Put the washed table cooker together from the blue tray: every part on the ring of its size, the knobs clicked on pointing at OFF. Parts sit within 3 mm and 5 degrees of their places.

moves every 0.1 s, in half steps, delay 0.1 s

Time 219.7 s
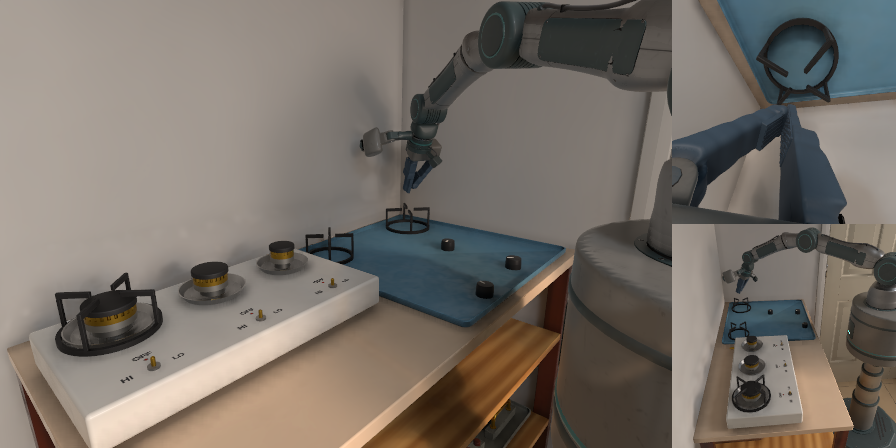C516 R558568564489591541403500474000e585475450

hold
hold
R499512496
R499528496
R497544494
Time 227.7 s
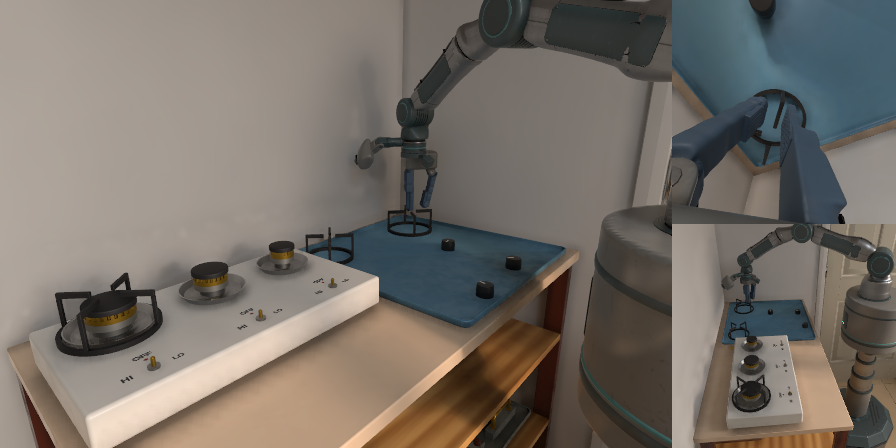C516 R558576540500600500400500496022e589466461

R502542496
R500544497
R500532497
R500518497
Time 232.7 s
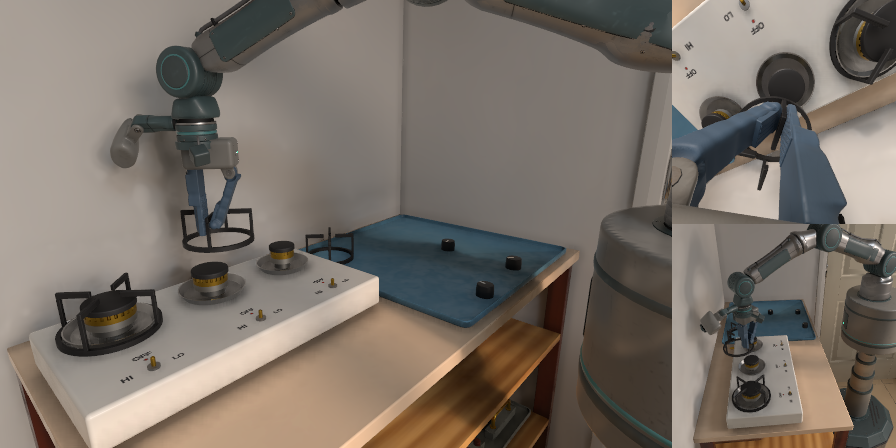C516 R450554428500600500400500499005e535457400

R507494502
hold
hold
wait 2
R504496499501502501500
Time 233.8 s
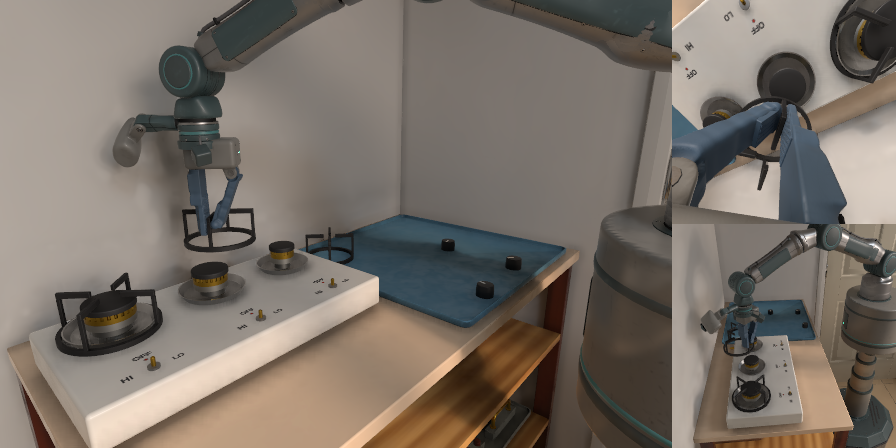C516 R450554428500600500400500500005e536455400

R503496435501498499500
R503500418
R503512424500498500500
R504522448
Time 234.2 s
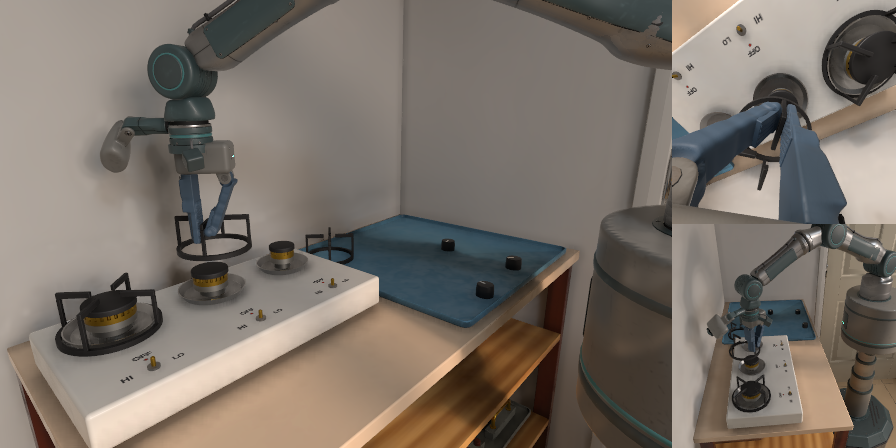C516 R450555415500600501400500499005e535452392

R504534475
R502538490
R503540497
R503536500
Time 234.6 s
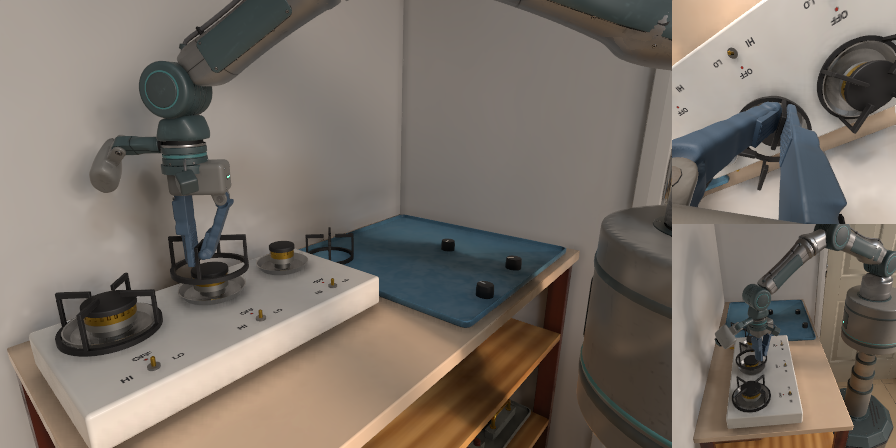C516 R450563410500600500400500499005e533456391

R504530499
R503522500
R503516500
R503512500
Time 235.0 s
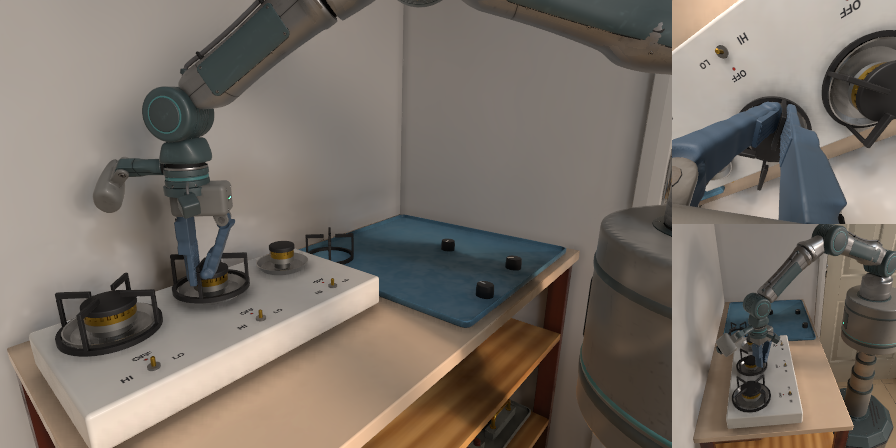C516 R450570410500600500400500499005e532459391

R503504500
hold
hold
R504498499500500500512
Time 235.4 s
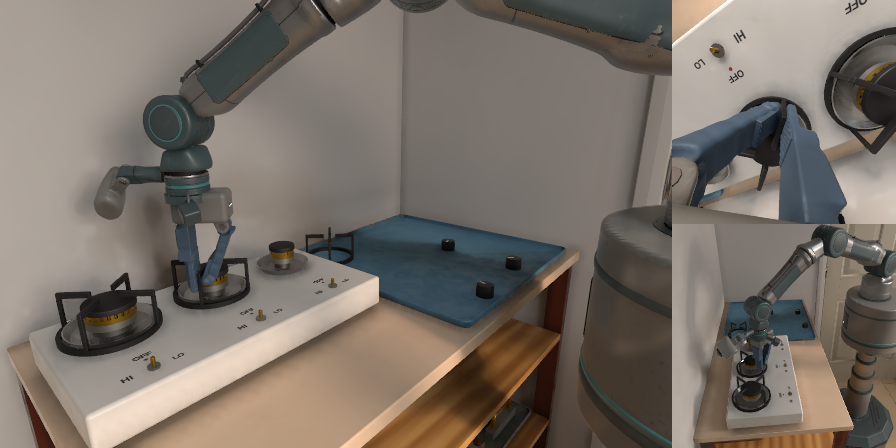C516 R450572410500600500400500499005e531460391

hold
hold
hold
hold
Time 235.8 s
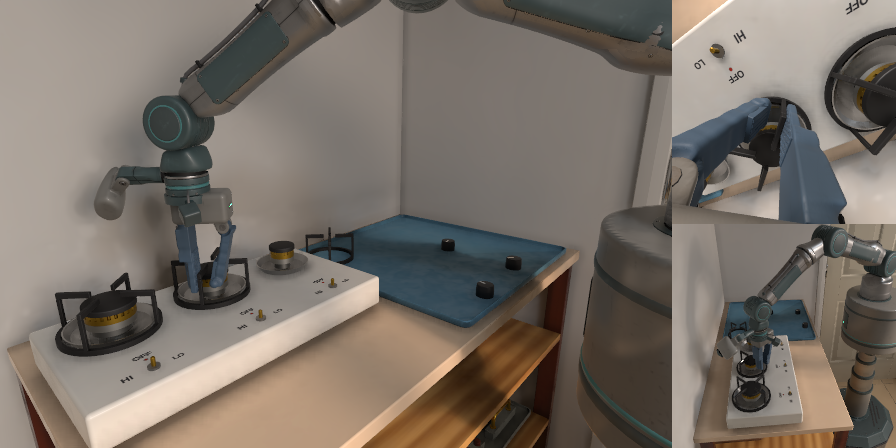C516 R450572410500600500400500499018e531460391

hold
R500484500
R497466500
R499440501499498501500
R507424505500496500504
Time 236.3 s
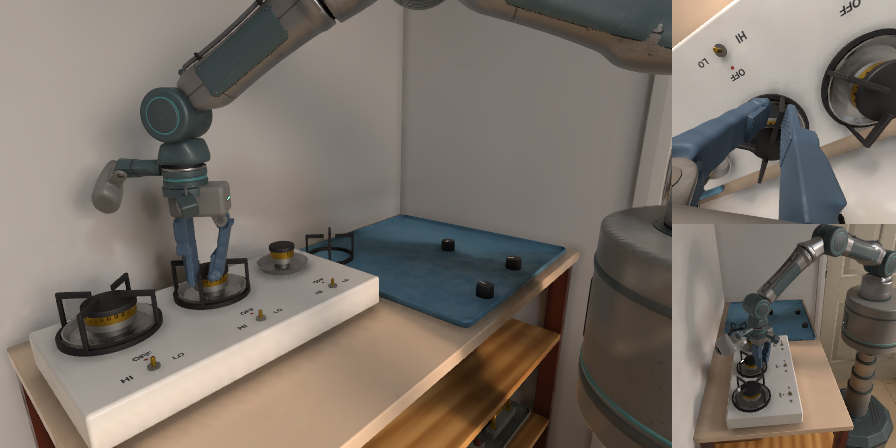C516 R449566410500600500400500498018e532457391

R520434522500490500500
R531462539500480500500
R544490560500470500500
R554504573500466500500
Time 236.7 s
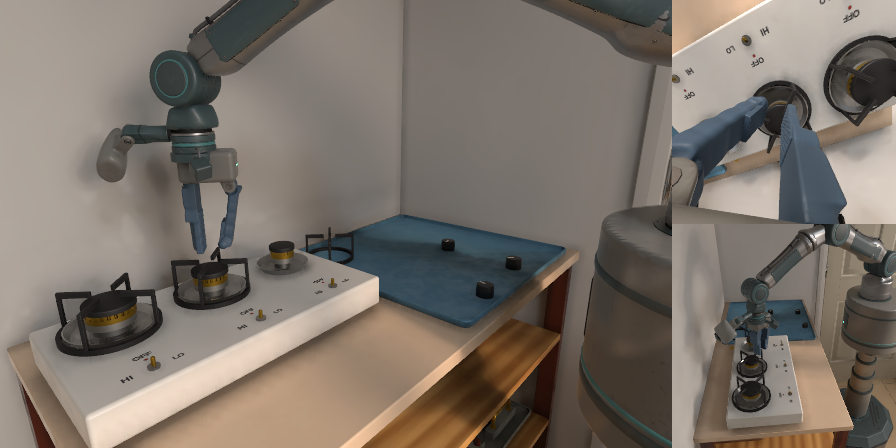C516 R454557418500600500401500485022e537450395

R559508576500462500500
R559508576500462500500
R558508577501462499500
R559510579501462499500
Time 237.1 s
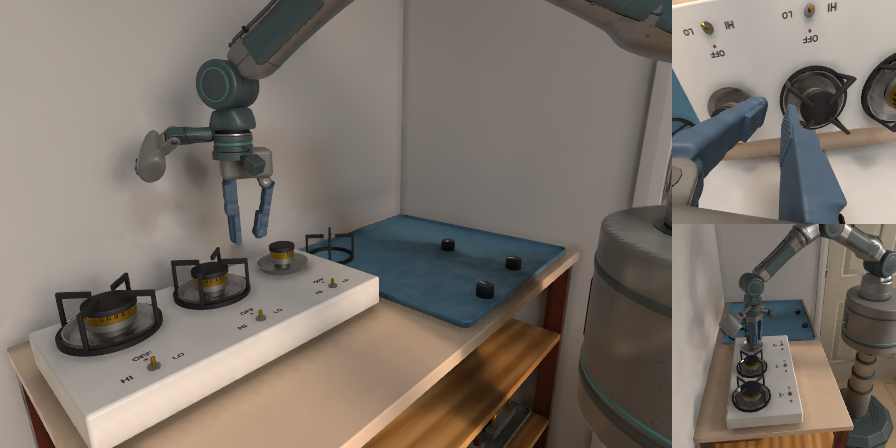C516 R466560434500600500409500459022e542446403

R558510577501462499500
R559508576500462500500
R559510576500462500500
R559510579500462500500
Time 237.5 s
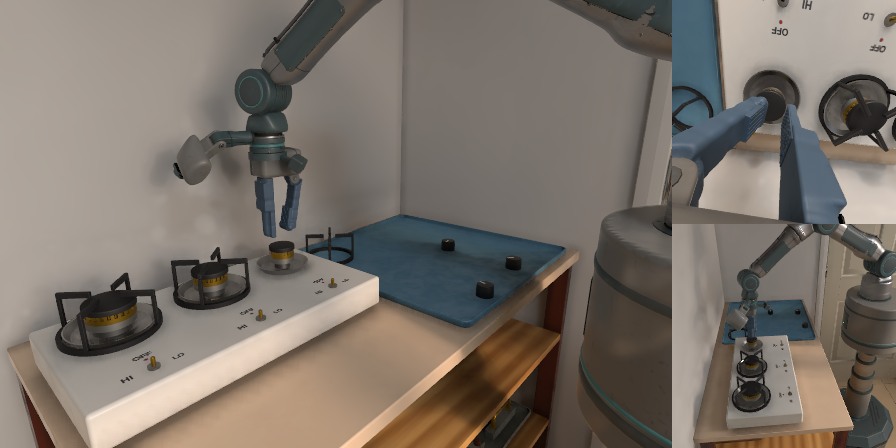C516 R478562450499600500424499435022e548444412

R559512579501462499500
R558514577501462499500
R558518577501462499500
R558518577501462499500
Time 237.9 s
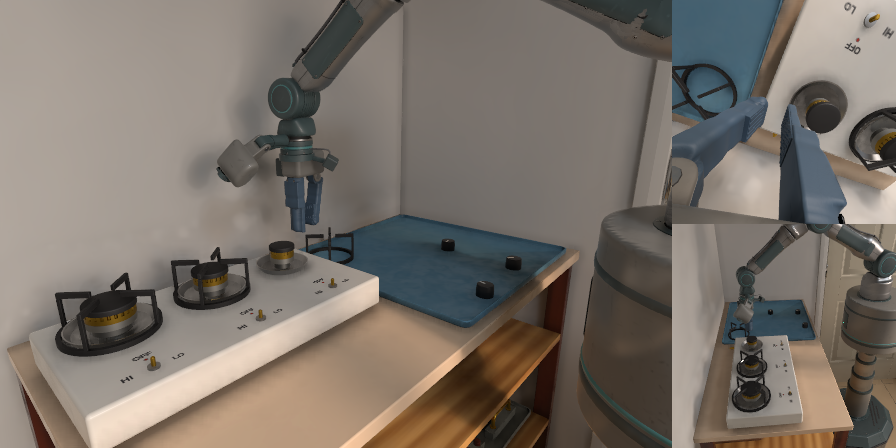C516 R489566467500600500445500416022e553445422

R558518577500462500500
R559520576500462500500
R561520577503462500500
R558520577503462500500
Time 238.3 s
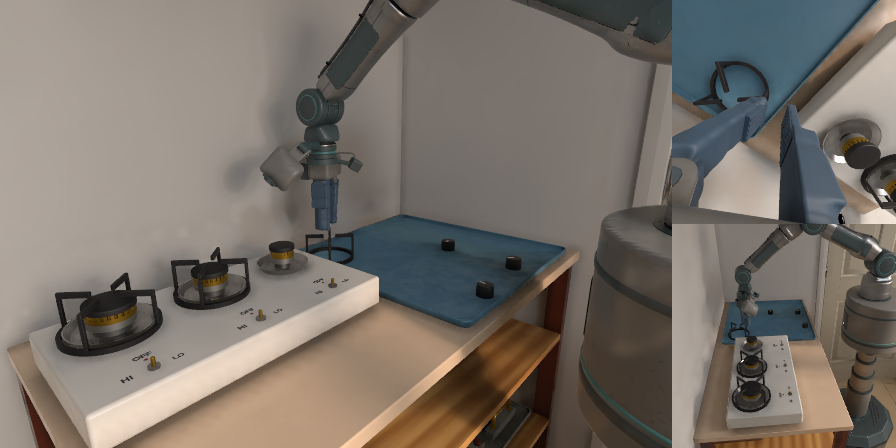C516 R501571483500600500470500405022e558449431

R555518574501462499500
R554518570500466500500
R542512554500474500500
R528508534501482499500
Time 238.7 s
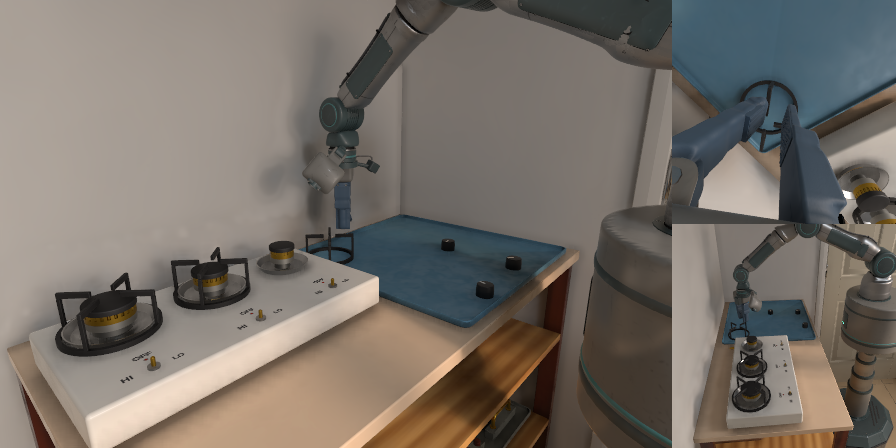C516 R511575497500600499494499400022e563454440

R514500515
hold
hold
hold
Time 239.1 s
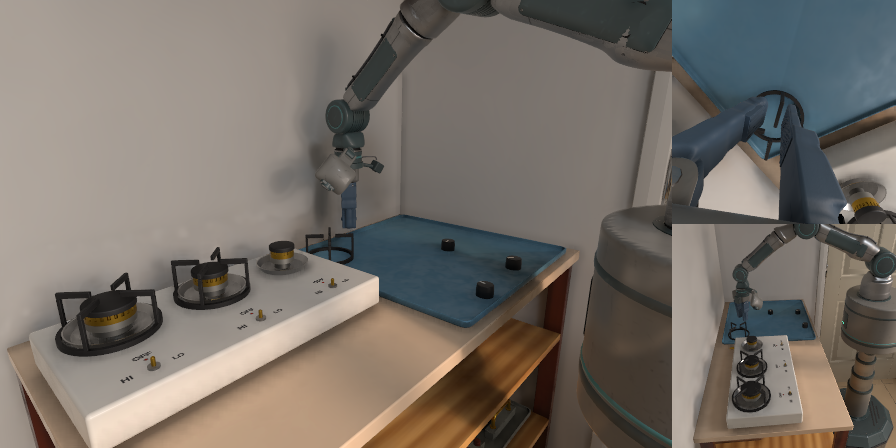C516 R513575500500600500498500400022e563455441

hold
hold
R500498497
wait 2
R503498497
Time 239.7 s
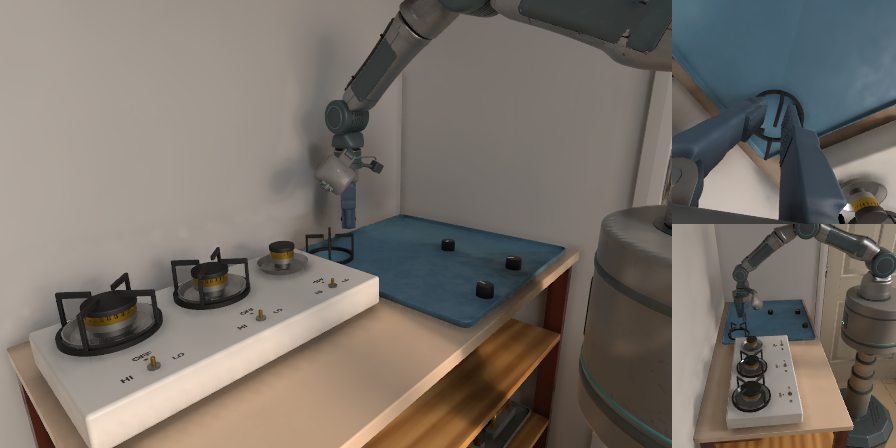C516 R512575499500600500498500400022e563455441

hold
hold
R501512499500498500500
R503530500
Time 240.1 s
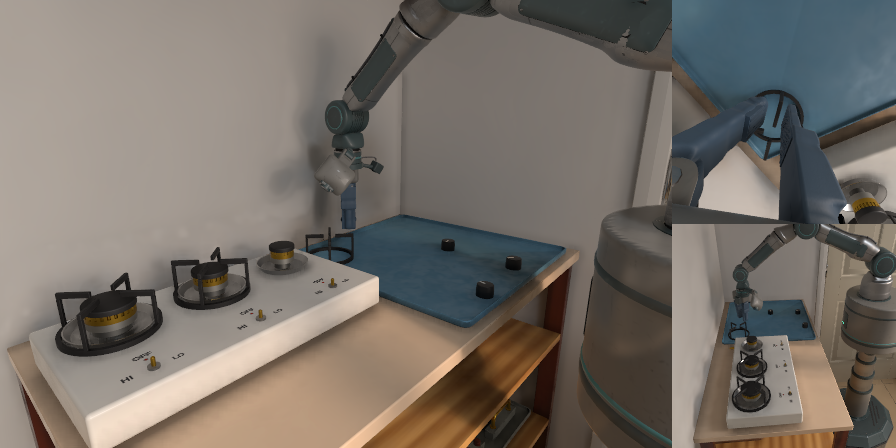C516 R512576499500600500498500400022e563455441

R503542500499498501500
R503542500
R503532497501498501500
R501518499
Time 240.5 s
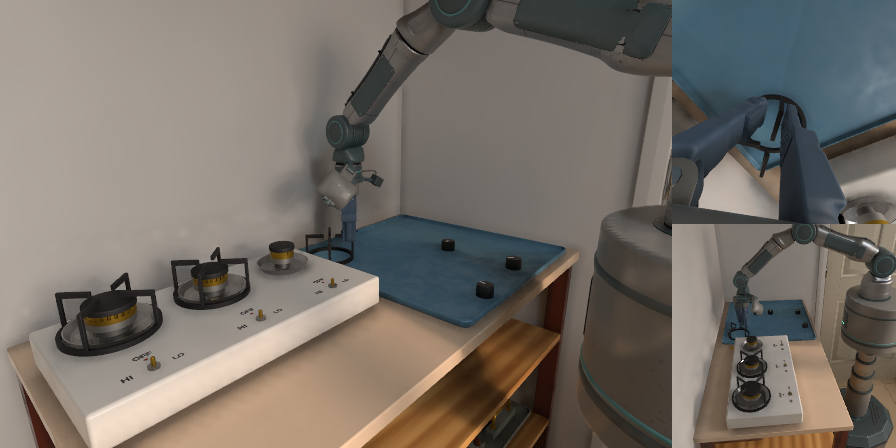C516 R512585499500600499499499400022e562460442

R501506499
R501502499
R501500499
R501498499500500500484
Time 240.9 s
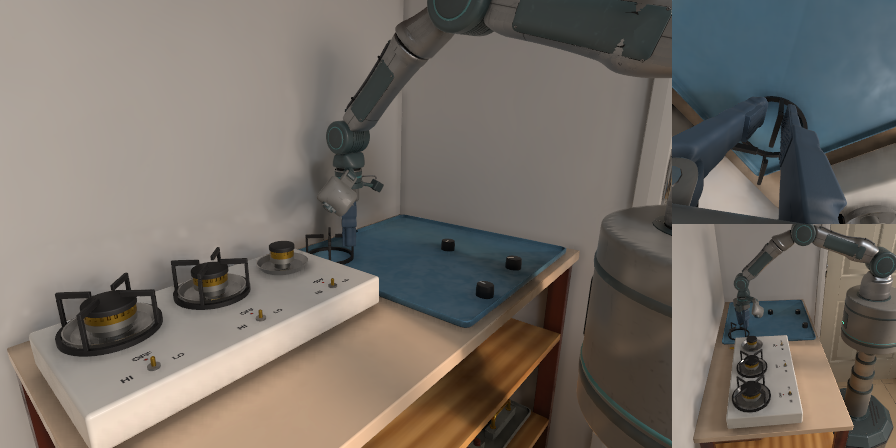C516 R512587499500600500500500400022e561462443

hold
hold
hold
hold
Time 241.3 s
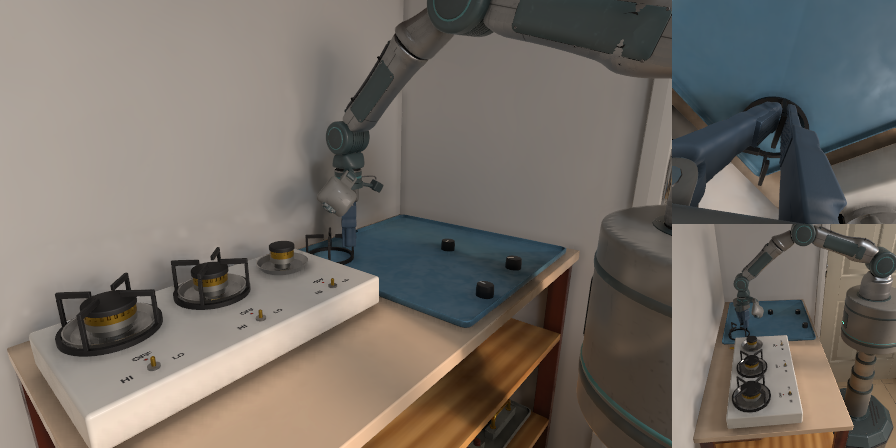C516 R512587499500600500500500400006e561462443

R503496497500500500497
hold
hold
hold
R501482499
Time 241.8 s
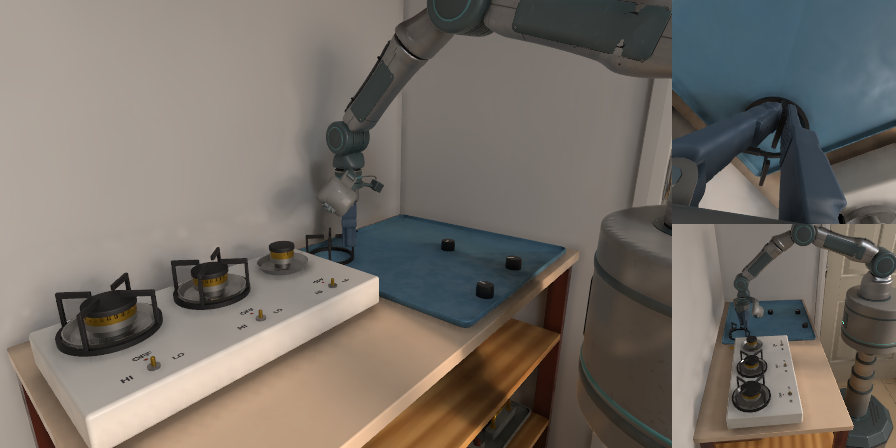C516 R512587499500600500500500400005e561462443

R497464494
R485436481
R475416464
R460408447
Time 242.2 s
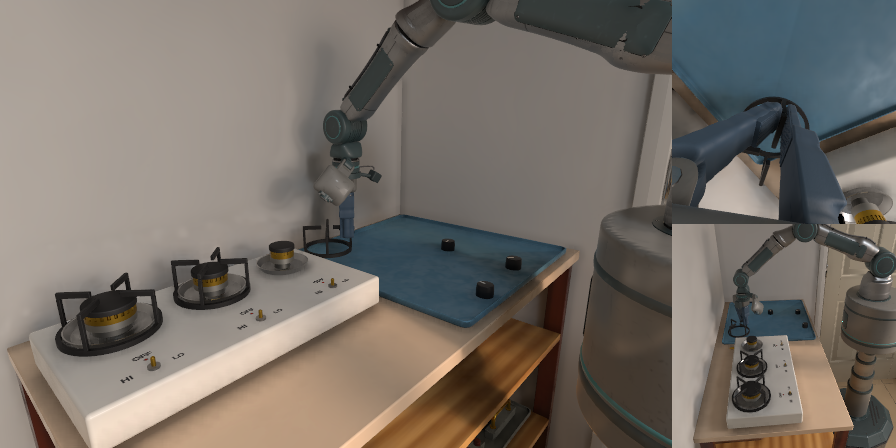C516 R509576496500600500500500400005e562454439

R450416437
R444430427
R438440421
R434450417
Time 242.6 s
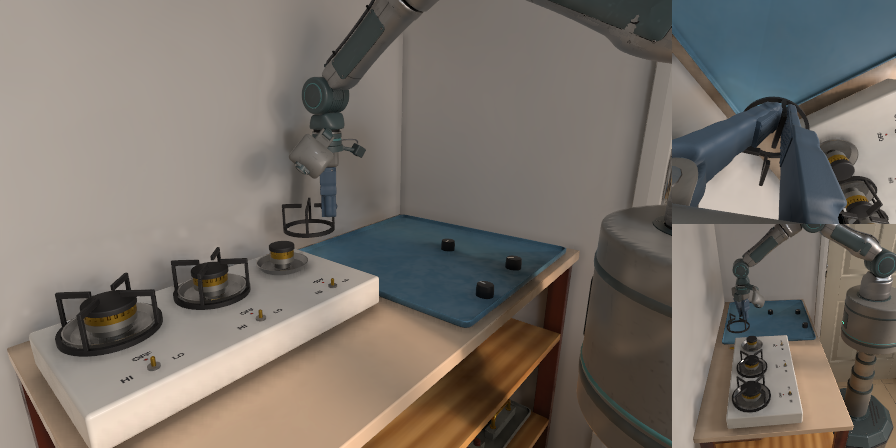C516 R499562483500600500500500400005e559446431

R433456415
R433460415
R433464415
R433468415
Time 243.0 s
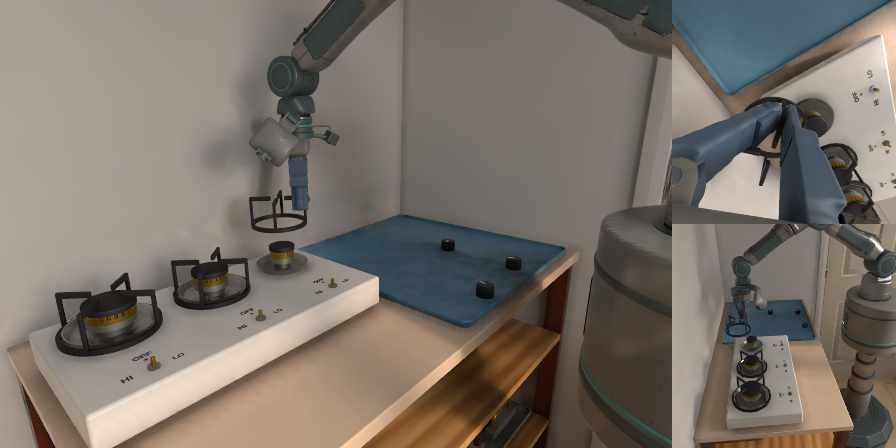C516 R483553464501600500500500400005e552442418

R435472418
R452478436
R471484459
R489490483
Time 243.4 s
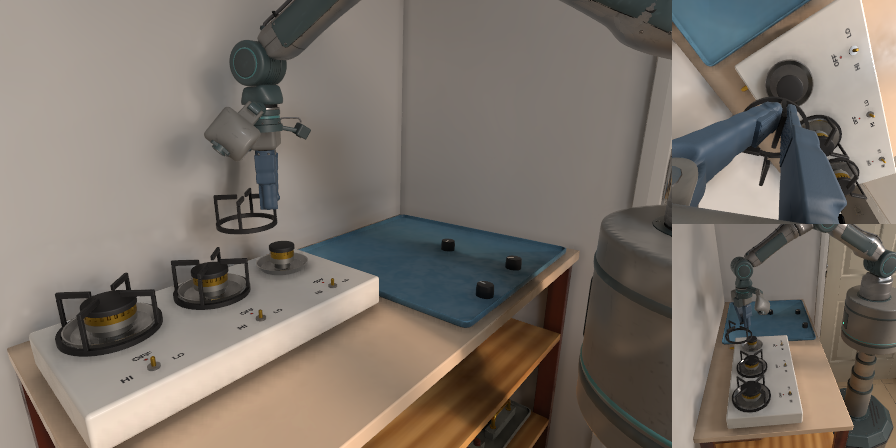C516 R472550450501600500500500400005e548443410

hold
hold
R501496499
R501496499500500503500
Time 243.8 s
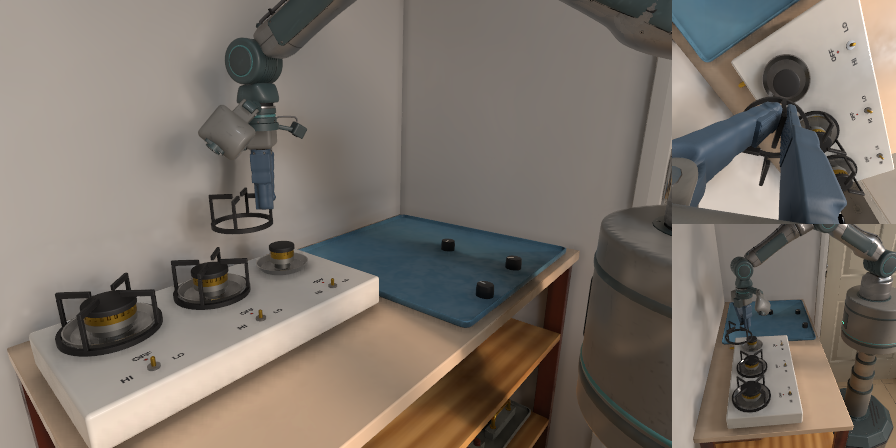C516 R471549450501600500500500400005e547443410

hold
hold
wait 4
R504494499
hold
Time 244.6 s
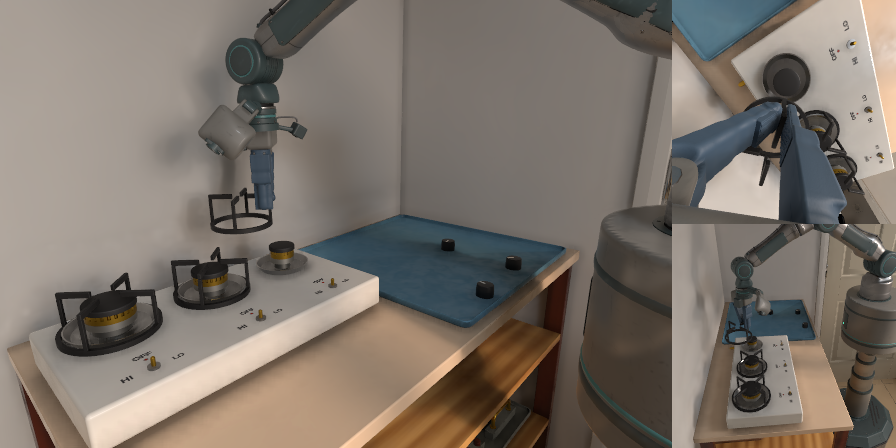C516 R471550450500600500500500400005e548442410

R503494500
hold
hold
R518496499
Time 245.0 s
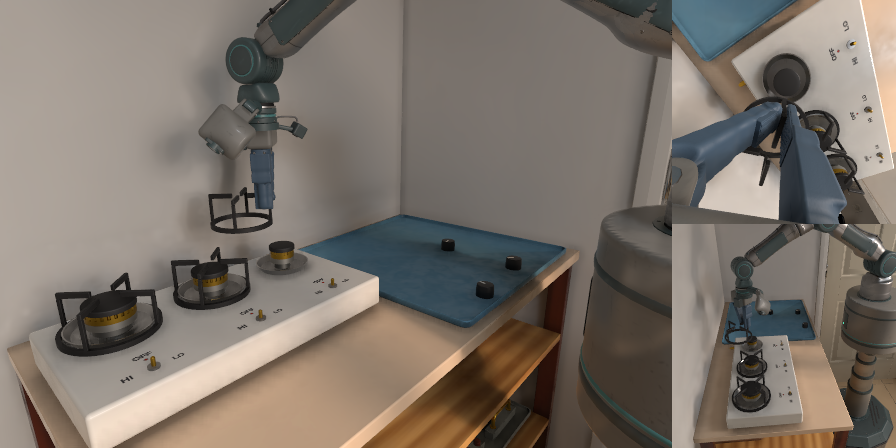C516 R471549450500600500500500400005e548442410

R537498499
R565498500501498501500
R585502501
R576510500499498501500
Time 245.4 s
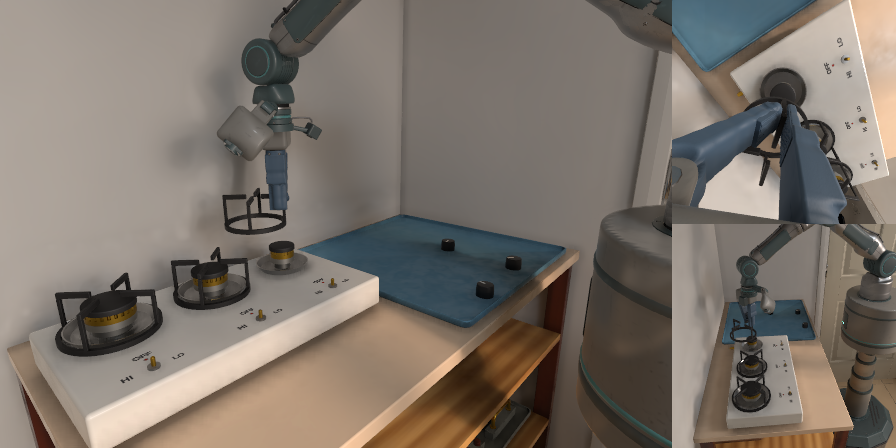C516 R483550450499600501501501400005e554434410

R554522499
R524536500
R510542499
R504544499
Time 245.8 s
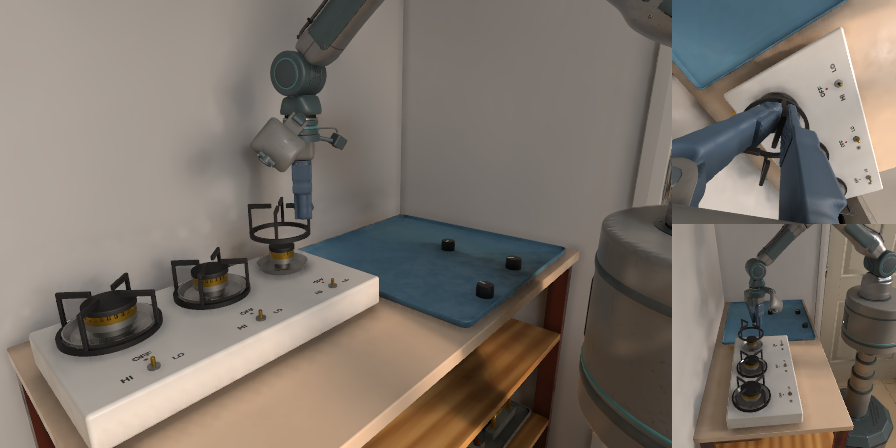C516 R489557450499600500501500400005e555434412

R504542499
R503538500
R501536499
R501530499
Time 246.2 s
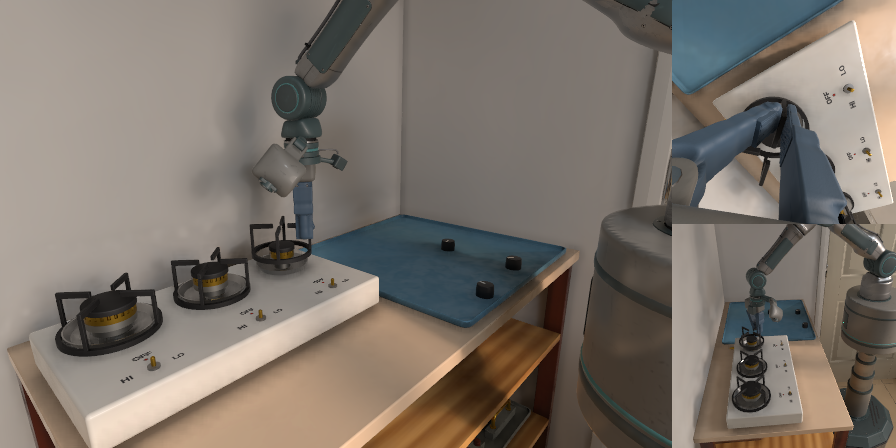C516 R489567450500600500501500400005e552439413

R503522497
R503514500
R503512500
R503506500
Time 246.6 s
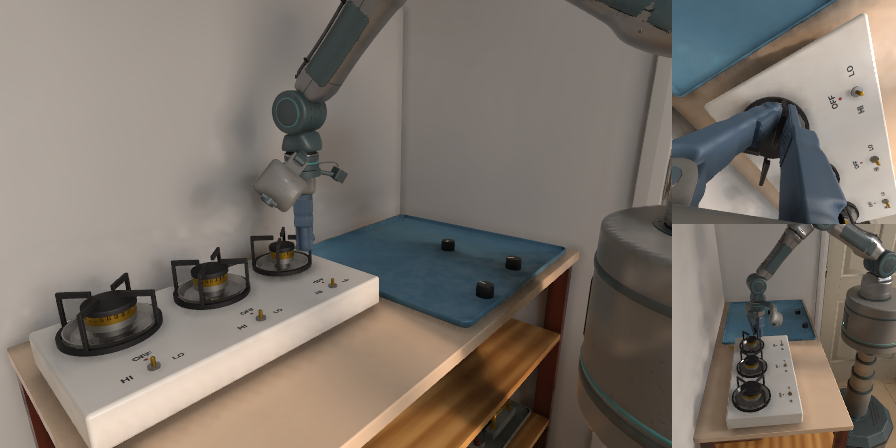C516 R489571450500600500501500400005e550442414

R503500497
hold
hold
R501500499500500500512
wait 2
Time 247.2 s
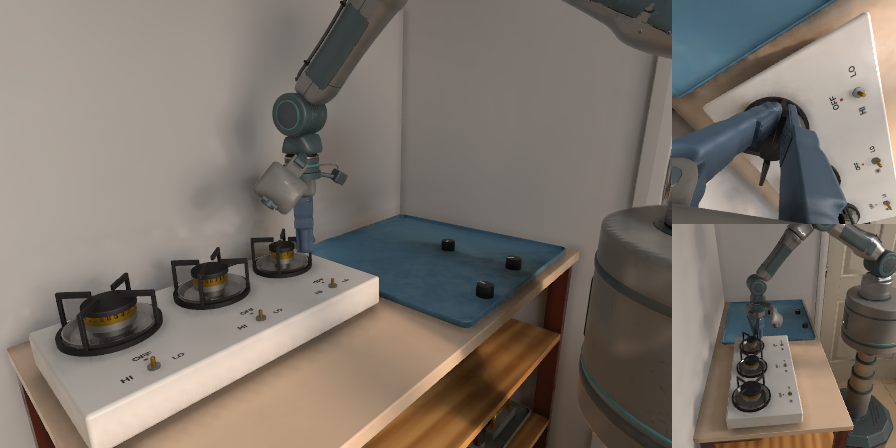C516 R489572450500600499501499400006e550442414

hold
R504496499
hold
hold
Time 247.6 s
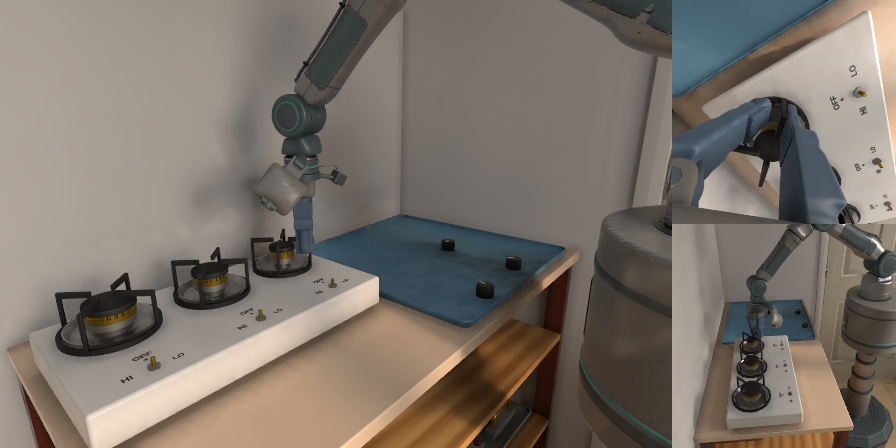C516 R489572450500600500501500400018e550442414

hold
R503484497
R503466494
R506440495
R511428500500500500524
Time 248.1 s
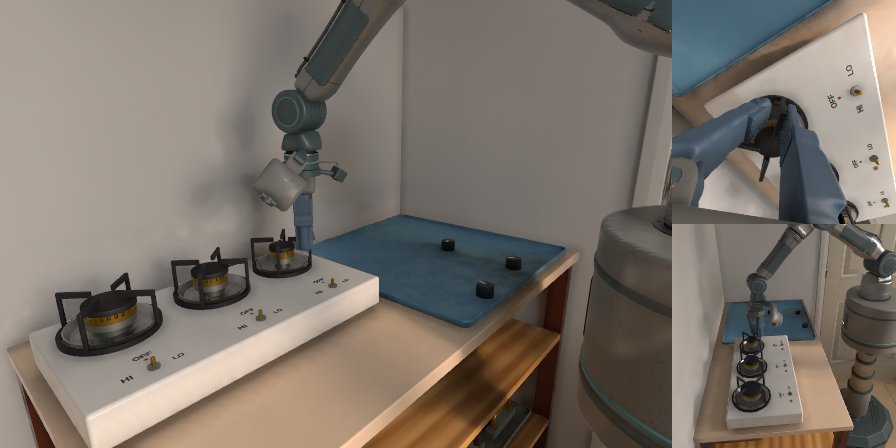C516 R489568449500600500501500400018e552438413

R528440515500502500500
R547470530500506500500
R569500545500508500500
R584518556500510500500
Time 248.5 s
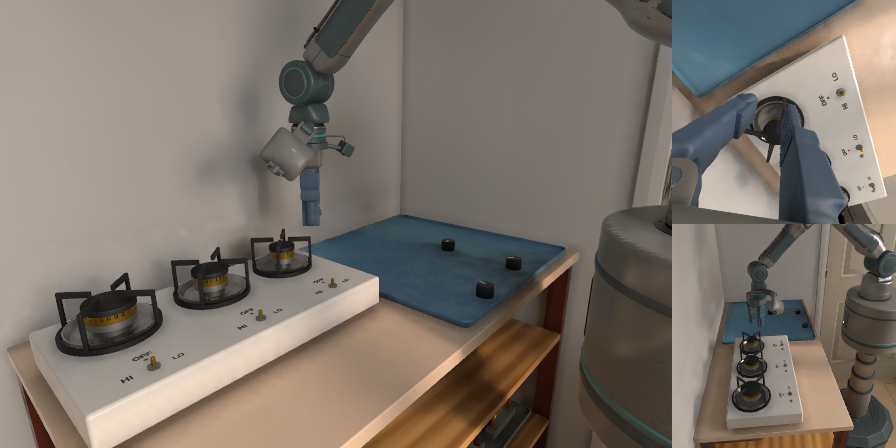C516 R494558452499600500499500400042e557433413

R592526559500510500500
R594526560501512499500
R594526560501512499500
R592526559501512499500
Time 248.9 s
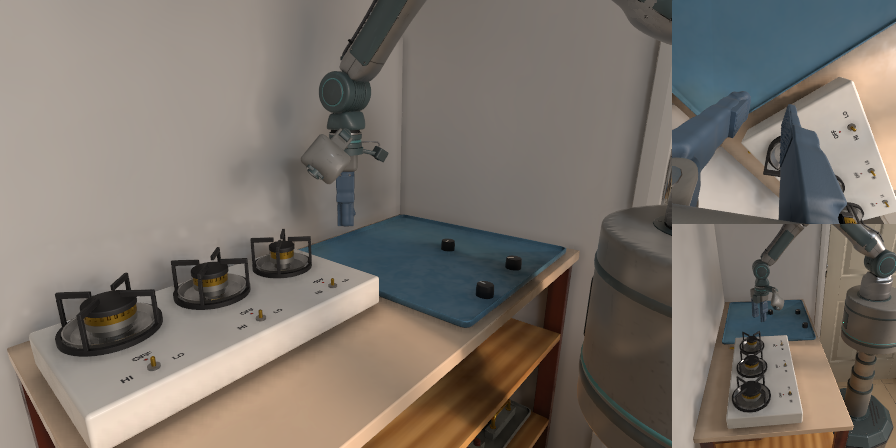C516 R514564466499600500491500400042e566431423

R592526559500510500500
R594526560500510500500
R594526560501512499500
R592526559501512499500
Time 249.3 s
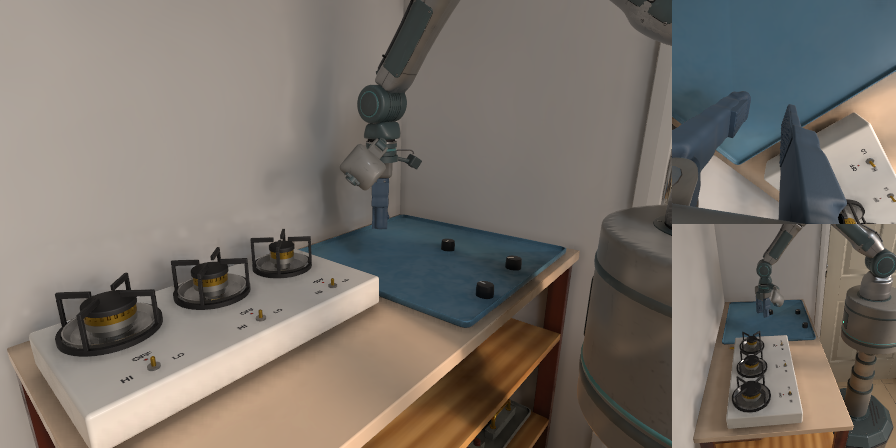C516 R533570479499600499483499401042e575433432

R592526559501510499500
R591528560501510499500
R591526560501512499500
R592526559501512499500
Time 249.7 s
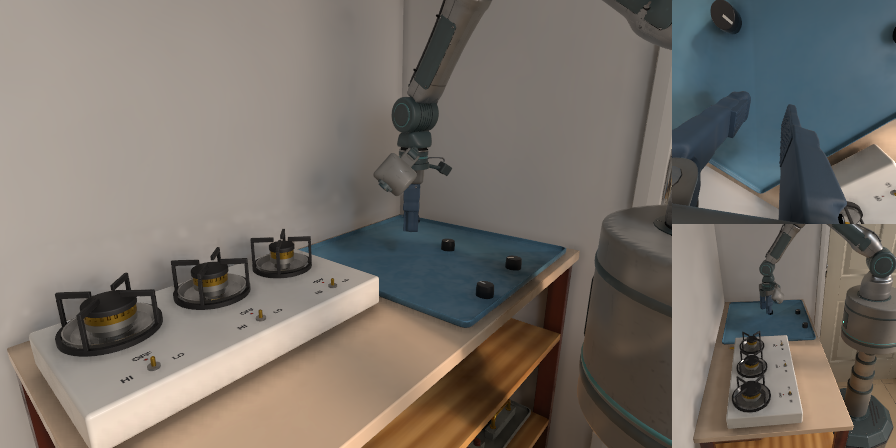C516 R552576491499600500475500403042e584437442

R591526557501512499500
R584524553500510500500
R562518541500508500500
R540510526
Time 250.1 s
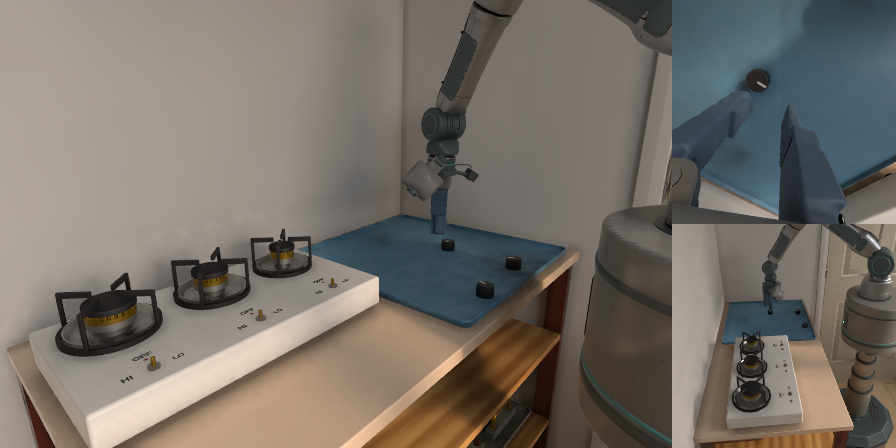C516 R570582503499600499468499405042e593442450

R518504511501502499500
R506498500
hold
R500496497501500499500
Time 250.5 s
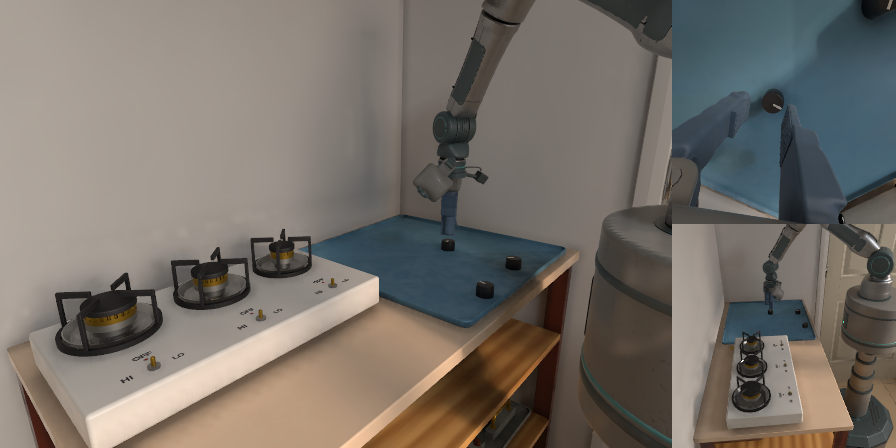C516 R574583506499600499466499406042e594442451

hold
hold
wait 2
R497498497
R496498496
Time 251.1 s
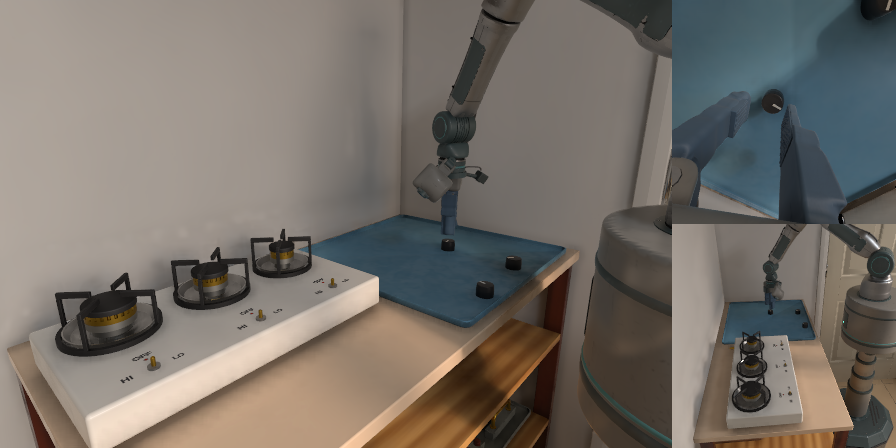C516 R574583506500600500466500406042e594442451

hold
hold
hold
R500512497
R502528496
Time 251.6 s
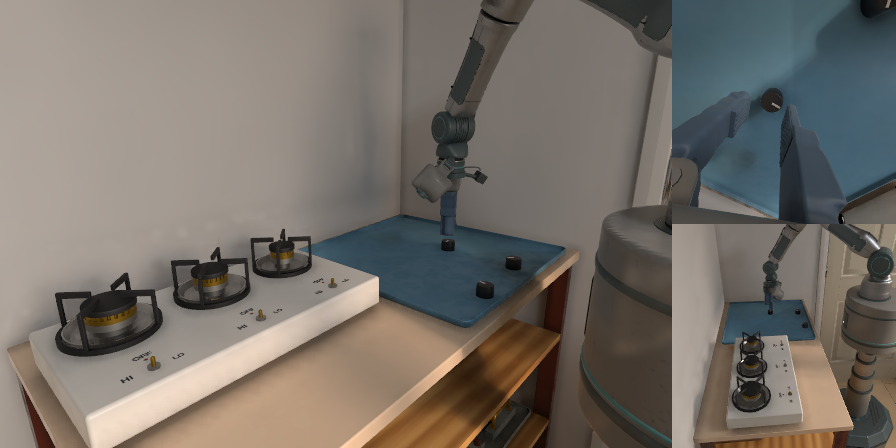C516 R573583505500600500466500406042e594443451

R502542496
R502544496
R500534497
R500518497
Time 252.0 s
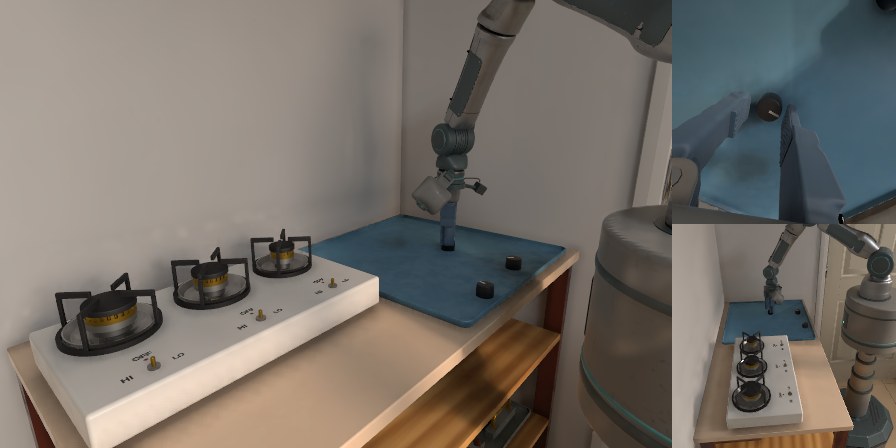C516 R573592505500600500466500406042e593449455

R500506497
R500502497
hold
hold
